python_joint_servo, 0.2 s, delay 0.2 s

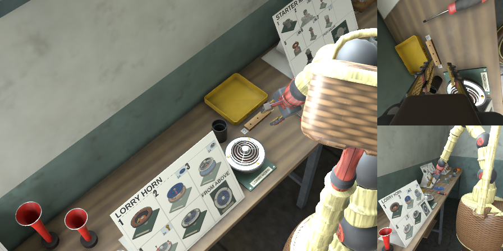R joints 9 15 24 114 62 13 17, 592 -30 130, 38 14 -91, -92 -5 -39, 39. Torso joints 258. Base. Camera -312 505 1552, 56 -14 -82, -34 -94 -7
arm.servo_j([0.153, 0.267, 0.410, 1.988, 1.090, 0.226, 0.301])
arm.gripper.move(0.039)
torso.move(0.258)
base.move(0.000, 0.000, 0.000)

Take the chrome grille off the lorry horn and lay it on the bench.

arm.servo_j([0.034, 0.389, 0.152, 2.067, 0.286, 0.363, 0.950])
